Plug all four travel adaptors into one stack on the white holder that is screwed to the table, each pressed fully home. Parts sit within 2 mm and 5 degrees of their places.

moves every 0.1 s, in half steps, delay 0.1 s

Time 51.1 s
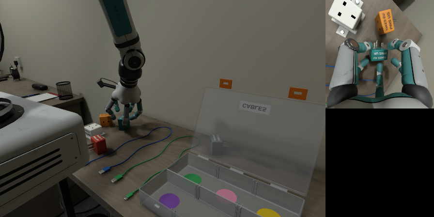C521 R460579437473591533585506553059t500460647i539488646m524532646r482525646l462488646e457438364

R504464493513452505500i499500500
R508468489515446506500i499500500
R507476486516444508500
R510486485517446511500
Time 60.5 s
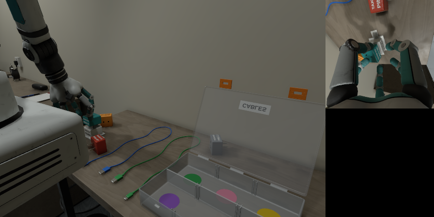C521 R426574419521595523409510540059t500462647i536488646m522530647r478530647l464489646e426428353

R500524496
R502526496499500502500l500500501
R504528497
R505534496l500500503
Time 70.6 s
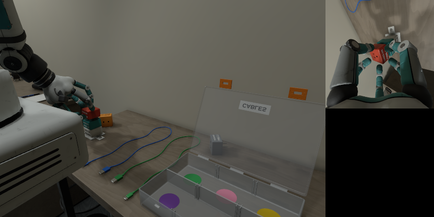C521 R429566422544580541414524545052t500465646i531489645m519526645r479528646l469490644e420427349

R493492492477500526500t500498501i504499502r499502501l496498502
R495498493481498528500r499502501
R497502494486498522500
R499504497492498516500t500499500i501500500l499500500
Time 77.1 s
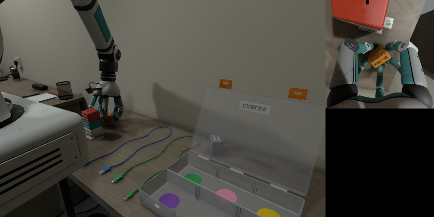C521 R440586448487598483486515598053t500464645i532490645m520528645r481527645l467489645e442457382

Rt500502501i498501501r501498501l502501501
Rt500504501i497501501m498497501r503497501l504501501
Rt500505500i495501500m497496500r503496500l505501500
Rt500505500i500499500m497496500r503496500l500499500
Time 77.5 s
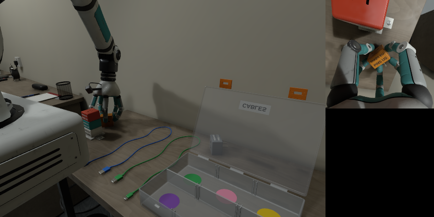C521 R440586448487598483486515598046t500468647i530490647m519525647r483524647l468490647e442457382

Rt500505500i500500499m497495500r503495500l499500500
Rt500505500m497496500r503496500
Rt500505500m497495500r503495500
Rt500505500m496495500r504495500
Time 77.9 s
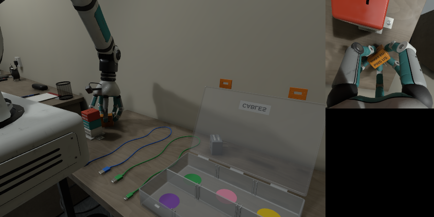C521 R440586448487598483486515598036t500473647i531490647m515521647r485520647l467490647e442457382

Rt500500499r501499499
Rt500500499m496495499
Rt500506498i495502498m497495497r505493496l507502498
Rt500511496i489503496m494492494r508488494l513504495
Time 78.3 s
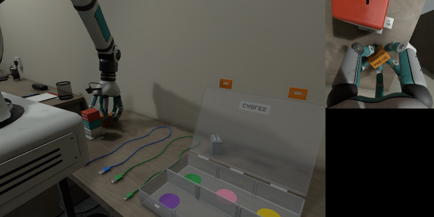C521 R440586448487598483486515598031t500473647i531490646m512517647r486519647l468490647e442457382

Rt500514494i485505494m492488492r511485492l517505493
Ri485504494r509486492l515504494
hold
hold
R501484498503486499500l514503494
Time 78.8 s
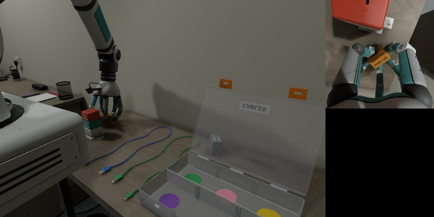C521 R440586448487598483486515598029t500475647i530491646m512516646r488518647l470491646e442457382

R503468499505470498500
R506458501508456497500
R511458501508444497500
R516470504505436498500
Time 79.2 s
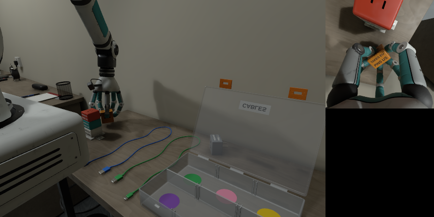C521 R440581448492598484467512594029t500475647i530491646m512516646r488518647l470491646e441453380

R518486505502434496500
R520506506499434497500
R516520504495436497500
R512530502495446497500i485502494m494488493r507486492l514502494
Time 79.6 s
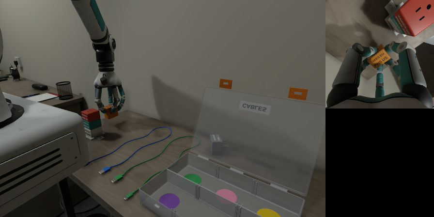C521 R444578450501599485427511567029t500475647i530491646m512516646r488518647l470491646e440452379

R506532501494458499500
R503526499496470500500
R501518498496480498500
hold
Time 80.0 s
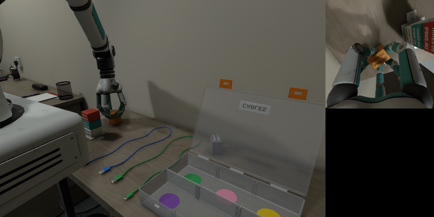C521 R446585451507598481409514539029t500475647i530490646m512516646r488517646l470491646e439458383

hold
R501498498502500501500
Rm495489494r507486493l515502494
hold
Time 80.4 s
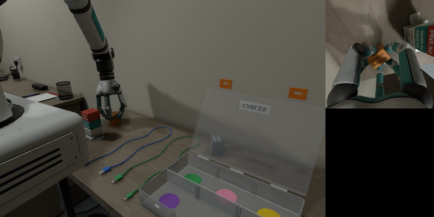C521 R446586451508598481408515535029t500475647i530490646m512516646r488517646l470491646e439459384

Rt500510496i488502496m496492496r505490495l511501496
R501496498t500503499i496501499m499497499r502496499l504501499
R501494498t500499500i501500500m500501500r500501500l499500500
hold
R499492497t500500499m501500499r499501499
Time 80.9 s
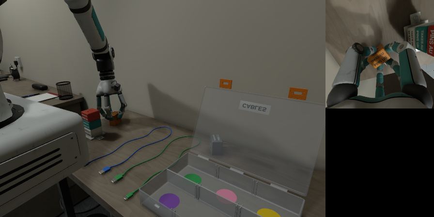C521 R446585451508598481408515535031t500473647i531490646m512517646r487519647l469490647e439459383

R499490497t500499499i500500499m501500499l499500499
R499484497t500497500i502499500m502502500r498502500l497499500
R501474498t500492500i507497500m506508500r494507500l493497500
R501464498499502502500t500491500i510496500m509512500r491511500l491496500
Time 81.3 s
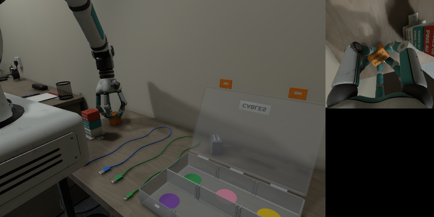C521 R446583451508598481408515535036t500470647i533490646m514519646r486520647l467490646e439458383

R502464496503512508500t500491500i511496501m509513501r491512500l491496500
R503468495504526518500t500494500i506498500r494508500l495498500
R507466490506538528500
R509466487506548535500i499500500l501500500
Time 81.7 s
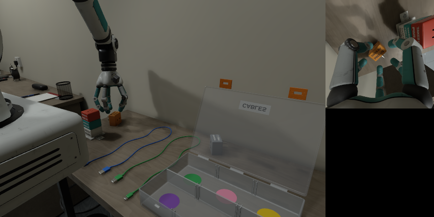C521 R446575450493598484414503551064t500460647i543486646m523532647r476532647l458486646e443452379

R509470482504554539500i498501500l502501500
R509478482502556539500l503501500
R510488481500556538500i497501500
R511496479498554538500i497501500l502501500
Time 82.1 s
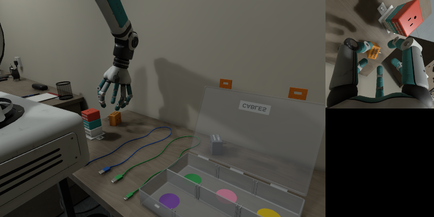C521 R447571447461592495444481581065t500459647i541487646m524533647r476533647l460487646e453447374

R509502478496554538500
R509506480496556538500
R507512483495556536500
R505514487494552533500
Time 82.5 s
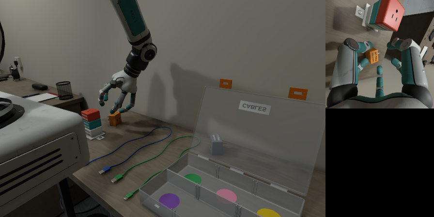C521 R448572444439578513489475596065t500459647i539487646m524533647r476533647l461488646e462447371

R503514490496540525500
R502510492498528517500
R500504496497516510500
hold
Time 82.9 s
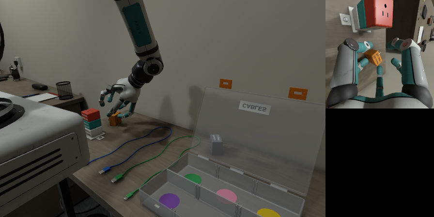C521 R448574443433570526513477596065t500459647i539487646m524533647r476533647l461488646e465448371

R501498498
R501498498502500501500
hold
hold
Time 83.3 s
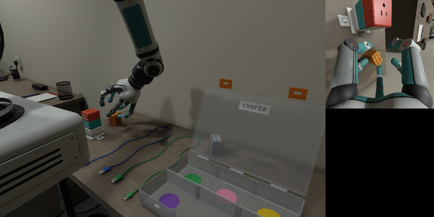C521 R448574443433569526515478596065t500459647i539487646m524533647r476533647l461488646e466449371

R502500510500498500500
R504502522500496500500
R501512528500494500500
R499524527500492500500
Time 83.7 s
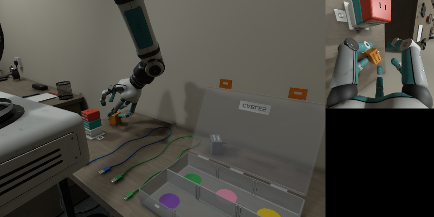C521 R449575447432569525513478597065t500459647i539487646m524533647r476533647l461488646e466451372

R497534519
R494538508t500502500i499500500m499498500r501499500l501500500
R492532503t500505500i496501500m497496500r503496500l504501500
R495524502l504501500
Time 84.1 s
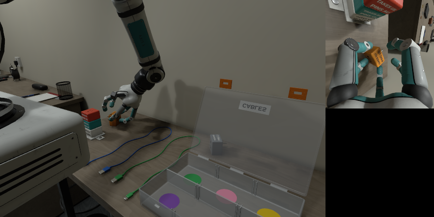C521 R448583450432569523510478597063t500461647i538488646m523532647r476532647l462488646e466458377

R498512499t500501500i499500500m499499500r500499500l501500500
Rt500504499i495502499m497495499r503496499l505502499
Rt500501500i498501500m500499500r501499500l500500501
Rt500501500i500500501m499499500
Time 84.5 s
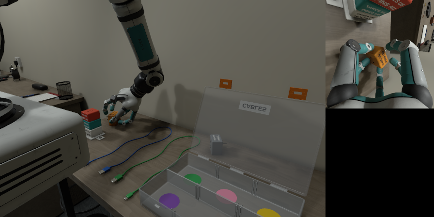C521 R447585451432570523510478597054t500465646i533489646m521528647r479528646l468490646e466461378

Rt500504500i498501501m498497500r502498500l498499501
Rt500505500i496501500m497496500r503496500
Rt500501500i495502500m499500500
Rt500498500i495502500r503496500
Rt500503499i498501499m497497498r501498499l502500499
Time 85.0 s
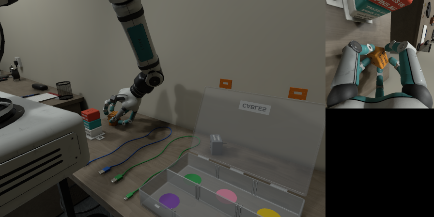C521 R447585451432570523510478597050t500466647i531490647m520527647r481526647l467489646e466461378

Rt500507498i493502497m494492497r504495497l507502498
Rt500510496i489503495m492489495r507491495l511503496
Rt500509497
Rm493492496
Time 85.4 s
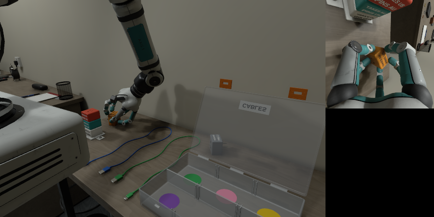C521 R447585451432569523510478597046t500468646i529491646m519524646r482525646l469490646e467461378

hold
Ri491501497m492493497l509503497
hold
R499498497501498498500
R499482497501496489500
R497462496502492479500
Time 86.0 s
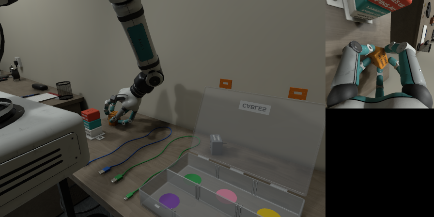C521 R447585450433571522509478597046t500468647i529492646m518524646r482525646l470490645e465459378

R492440494503486465500l507503498
R489428487502482454500
R484422483500478444500
R481426476500474441500
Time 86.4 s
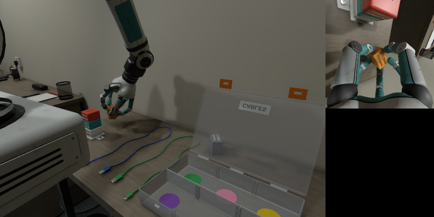C521 R446573449453587517492476597045t500468647i528491645m517524646r482525646l470490645e454442369

R476436472500474441500
R476446469501476442500i494501498l506503498
R473456465505474444500
R472466463506474446500
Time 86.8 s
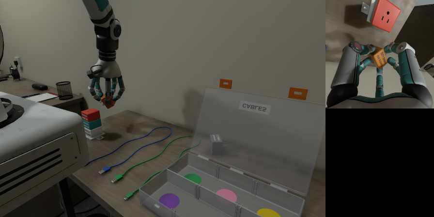C521 R443562443487598513468484593045t500468647i528491645m517524646r482525646l470490646e443432360

R473474461507472449500
R473480461509472453500
R473488461510470455500
R474492459512468456500
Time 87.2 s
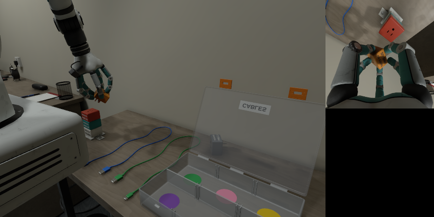C521 R438556436521596519445495584045t500468647i528491645m517524646r482525646l470490646e432425350

R476498460513466459500
R478504464513464462500
R483510468515462463500t500509496i494500498l506504497
R483514473514460465500
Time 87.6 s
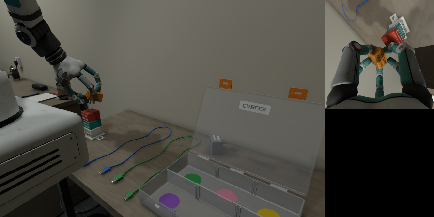C521 R432556428543582538424510565045t500468647i528491645m517524646r482525646l470490646e424423344

R488516480510466472500
R494514490506476480500
R498508495504486488500
R502504496501494494500
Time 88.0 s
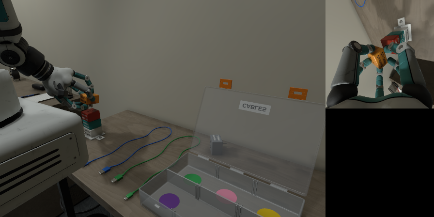C521 R430559425547571553415520549045t500469646i528491645m517524646r482525646l471491645e420425346

hold
hold
hold
R499498497503500499500
R498500495506500497500
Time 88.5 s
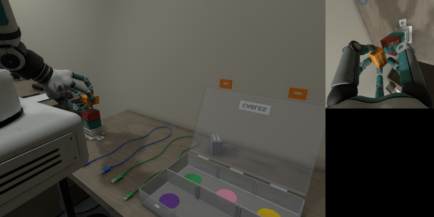C521 R430559425548569554414523546045t500468646i528491645m517524646r482525646l471491645e419425347

R497504492508500493500
R498504490508500493500
R498504490507502495500
Rt500510496i495500498r508491495l505502498
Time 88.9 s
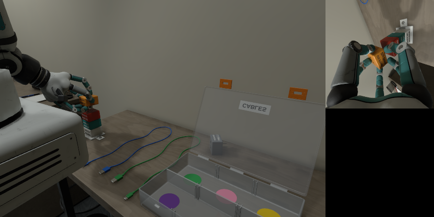C521 R430560423550564558415524548045t500469646i528491645m517524646r482525646l471491645e416427349

R501504498501500498500
R503506499
R501506498
R501504498
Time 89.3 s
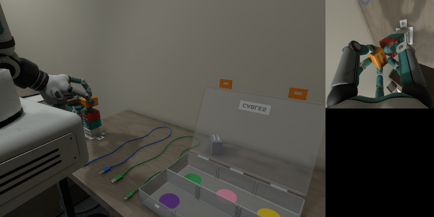C521 R430561423551563558416524548045t500469646i528491645m517524646r482525646l471491645e415428350

R501506498
R501508498
R501510498
R501510498
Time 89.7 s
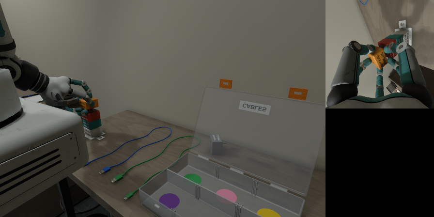C521 R430563423552563558416524548045t500469646i528491645m517523646r482525646l471491645e415429351

R501498498i496501499m495496497r508491495l507502498
hold
hold
hold
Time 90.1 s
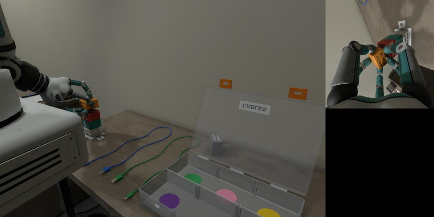C521 R429563423552563558416524548044t500469646i527491645m516523645r482525646l470491645e414429351

hold
Ri497501500m494496498r507490495
Rt500509497m495496498r506491496l506501498
Rt500504498i499500499m498498499r503496498l503501499
R501496498t500499500i500500499m500500499r500501500l499500500
R501494498i501500500m500501500
R501492498m500501500
R501488498495502502500t500499500i501499500m500501500r499500500l499499500
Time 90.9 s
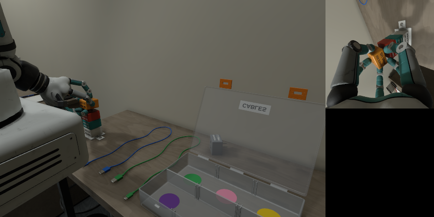C521 R430563423551563558416524548047t500467647i528491645m517524645r481526646l470491645e415429351

R499482497486506504500t500498500i502499500m501502500r498501500l497499500
R498476495477508508500t500495500i504498500m502504500r497503500l496499500
R497474494468506513500t500497500l497499500
R494478490466504521500t500498500i504499501m502503501
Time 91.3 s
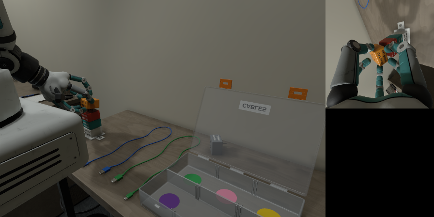C521 R429560423551570550417526549052t500465647i530490645m519526645r480528646l467490645e418426347

R494486490467502528500i504499501m502503501r499502500l498499501
R494492490472498532500m502502501l498499501
R496498491475496534500
R497500494482496529500i502499500m501501500
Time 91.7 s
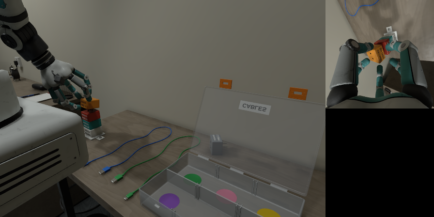C521 R427557420534590529412519543058t500463647i535489646m521530646r478530646l465489646e426421341

R499502497491496522500m501501500l499499500
R500510496495498513500
R500520496
R502526496
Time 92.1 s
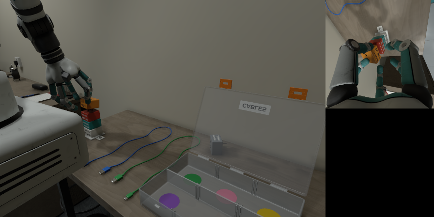C521 R426559420520595523409509540059t500463647i536488646m522531646r478531646l463488646e428421341

R502530496
R503536495l501502502
R503542495
R506548494l503503505
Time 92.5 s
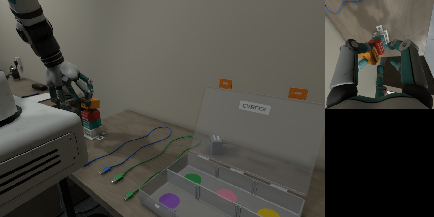C521 R426560420522594527409510541059t500463647i536488646m522531646r478531646l461486643e427422343

R506554492l504505506
R506554492l505506507
Rl505507508
Rl506508508
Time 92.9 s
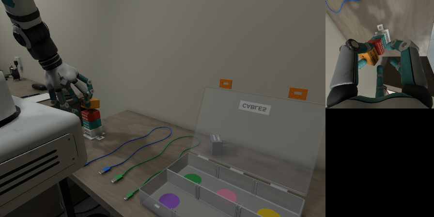C521 R426561420524592530409510541059t500463647i536488646m522531646r478531646l460484642e427422344

Rl506509509
Rl506510509
R509556491l506511508
R509562491l507512507
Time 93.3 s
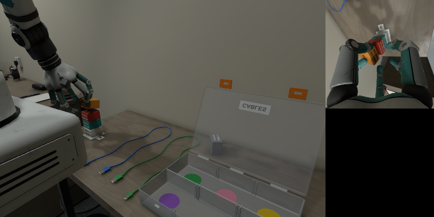C521 R426561420525592530409511540059t500462647i536488646m522531646r478531646l462484644e427422343

R508568493l508512506
R502502505500500500500t500499500l508513506
Rl509514506
Rl504506500
